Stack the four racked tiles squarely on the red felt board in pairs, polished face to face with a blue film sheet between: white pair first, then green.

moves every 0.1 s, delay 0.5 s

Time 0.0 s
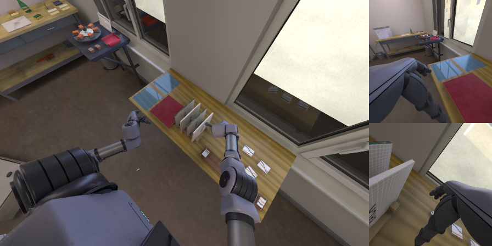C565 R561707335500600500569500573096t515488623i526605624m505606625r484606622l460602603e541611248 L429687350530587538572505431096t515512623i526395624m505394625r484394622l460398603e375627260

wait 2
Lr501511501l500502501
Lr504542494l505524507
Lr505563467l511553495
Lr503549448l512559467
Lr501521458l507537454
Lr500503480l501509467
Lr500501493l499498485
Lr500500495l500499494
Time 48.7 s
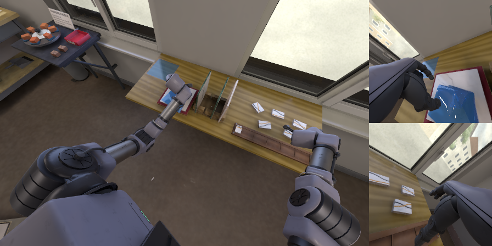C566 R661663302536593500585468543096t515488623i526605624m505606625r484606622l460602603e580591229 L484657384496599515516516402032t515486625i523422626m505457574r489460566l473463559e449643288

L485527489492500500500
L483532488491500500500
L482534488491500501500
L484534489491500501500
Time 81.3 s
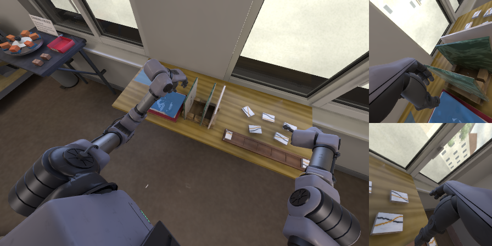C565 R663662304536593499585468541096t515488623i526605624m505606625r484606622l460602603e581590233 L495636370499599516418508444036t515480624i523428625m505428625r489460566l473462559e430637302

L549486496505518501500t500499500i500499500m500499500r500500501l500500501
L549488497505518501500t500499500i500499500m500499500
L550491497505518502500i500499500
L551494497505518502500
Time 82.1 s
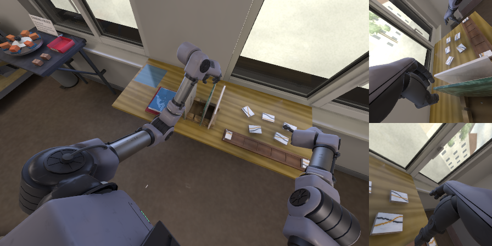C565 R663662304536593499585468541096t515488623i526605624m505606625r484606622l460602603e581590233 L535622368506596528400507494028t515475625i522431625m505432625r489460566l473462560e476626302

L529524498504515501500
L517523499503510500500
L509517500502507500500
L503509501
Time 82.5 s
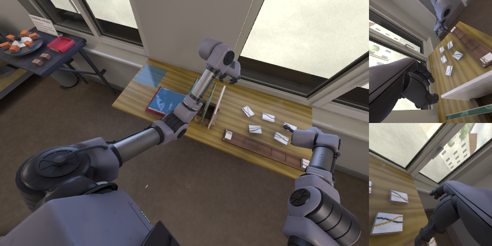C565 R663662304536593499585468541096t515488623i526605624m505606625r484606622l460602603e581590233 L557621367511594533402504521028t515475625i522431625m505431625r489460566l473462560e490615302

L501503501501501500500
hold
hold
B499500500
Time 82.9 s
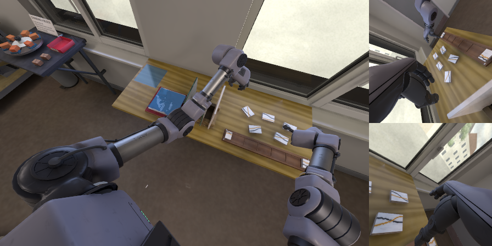C565 R663662304536593499585468541096t515488623i526605624m505606625r484606622l460602603e581590233 L569630366516593534409501541028t515475625i522431625m505431625r489460566l473462560e495609302

B490499504
B476497510
B462495516
B457494518
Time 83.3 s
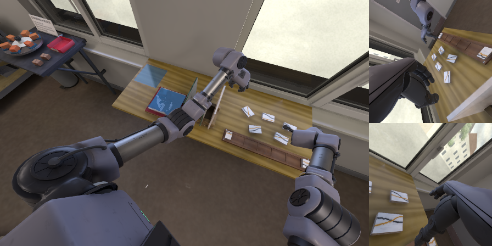C565 R663662304536593499585468541096t515488623i526605624m505606625r484606622l460602603e581590233 L570632366517592535410500544028t515475625i522431625m505431625r489460566l473462560e496609302

B462495516
B476497511
hold
hold
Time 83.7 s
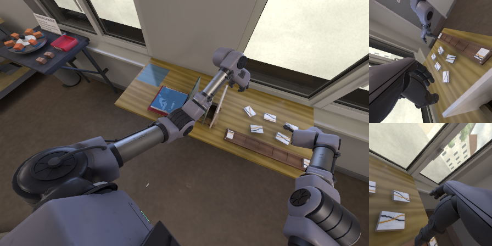C565 R661663300536593499585468542096t515488623i526605624m505606625r484606622l460602603e580591229 L569633362517592535410500544028t515475625i522431625m505431625r489460566l473462560e495610298

hold
hold
hold
hold
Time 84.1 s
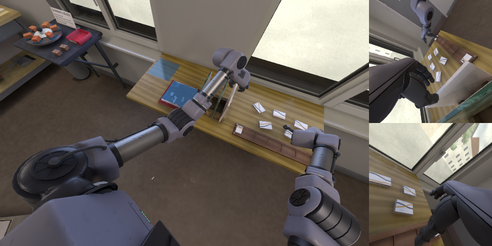C566 R661663301536593499585468543096t515488623i526605624m505606625r484606622l460602603e580591230 L567633362517592535410500543028t515475625i522431625m505431625r489460566l473462560e494610297

hold
L500505499
L500511499
L500519498
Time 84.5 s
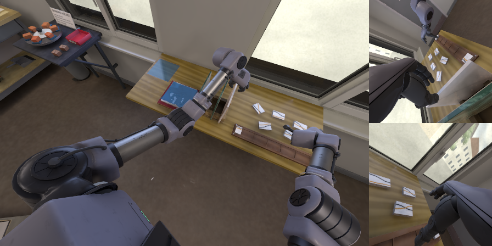C565 R665660304536593499585468541096t515488623i526605624m505606625r484606622l460602603e582588233 L573630366517592535410500545028t515475625i522431625m505431625r489460566l473462560e498607302

L500524498t500498500i500502500m500502500
L500526498t500495500i500505500m500505500
L500524499t500495500
L500516500t500495500i500505500m500505500
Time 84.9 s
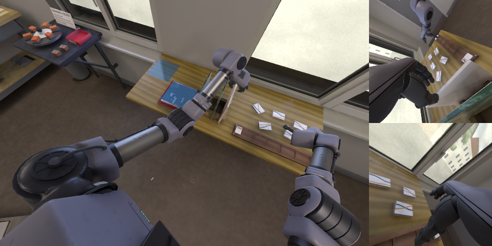C565 R665660304536593499585468541096t515488623i526605624m505606625r484606622l460602603e582588233 L573632366517592535410500545028t515475625i522431625m505431625r489460566l473462560e498607302

L500510500t500496500i500505500m500505500
L500505500t500495500i500505500m500505500
Lt500495500i499505500m500505500
Lt499495500i499505500m500505500
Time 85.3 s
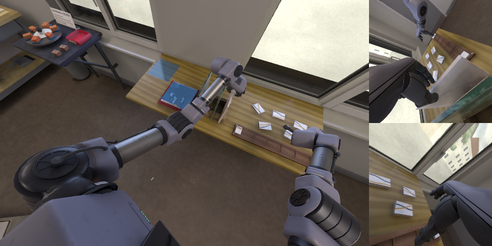C565 R665660304536593499585468541096t515488623i526605624m505606625r484606622l460602603e582588233 L573641365517592535410500545022t515472625i522434625m505435625r489460566l473462560e496611300

Li499506500m500505500
L500500500t500492497i500504498m500503498r500500499l500500499
Lt503477490i499510495m500509494r500500497l500500497
Lt505464482i499516492m500515491
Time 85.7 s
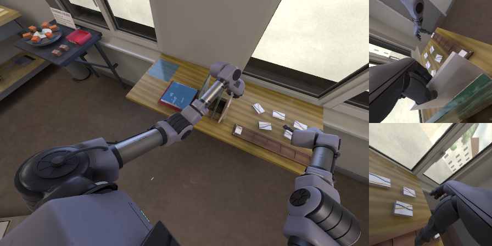C565 R665660304536593499585468541096t515488623i526605624m505606625r484606622l460602603e582588233 L573645365517592535410500545011t516466625i522440626m505440625r489460566l473462560e496612300

Lt506463480i498519491m500517490r500500497l500500497
Lm500518490r500500497l500500498
Lr500500497l500500498
Lt506465481i498520491r500500497l500500498
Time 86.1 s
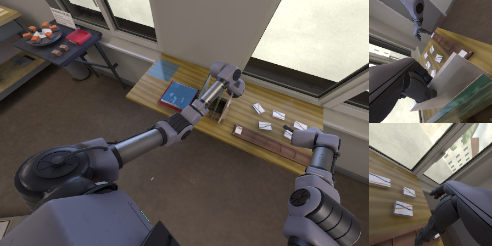C565 R665660304536593499585468541096t515488623i526605624m505606625r484606622l460602603e582588233 L573645365517592535410500545006t515464625i521443626m505443625r489460566l473462559e496612300

Lr500500497l500500498
hold
L500498500r500499498l500499498
hold
hold
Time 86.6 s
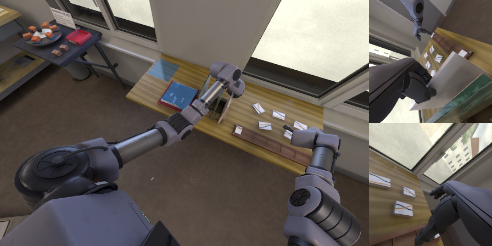C565 R665660304536593499585468541096t515488623i526605624m505606625r484606622l460602603e582588233 L573645365517592535411500545004t515462624i521443625m505443625r489460561l473462556e496612300

L500494500r500499498l500499499
L500488500
L501478501
L502467502
L501455502
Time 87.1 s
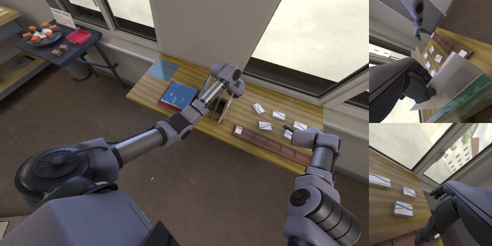C565 R665660304536593499585468541096t515488623i526605624m505606625r484606622l460602603e582588233 L573645365517592535411500545004t515462624i521443625m505443625r488459558l473461552e496612300

L500449501
L499445502
L498443502
L496442504
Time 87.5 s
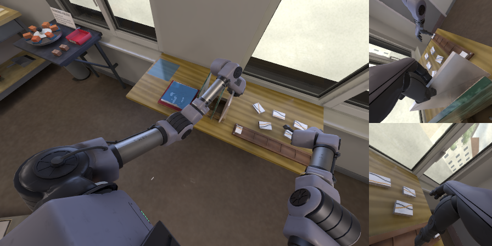C565 R665660304536593499585468541096t515488623i526605624m505606625r484606622l460602603e583588233 L573641365517592535411500545004t515462624i521443625m505443625r488458556l472461552e496611301

L495443505
L493443506
L491444508
L488445510
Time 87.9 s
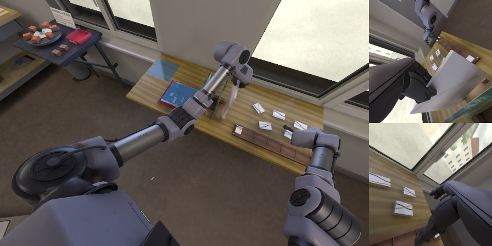C565 R665660304536593499585468541096t515488623i526605624m505606625r484606622l460602603e582588233 L572621366517592535410500545004t516462624i521443625m505444625r488458556l472461552e499605303

L485447513
L480451516500498500500
L476453519500495500500
L472460522500491500500
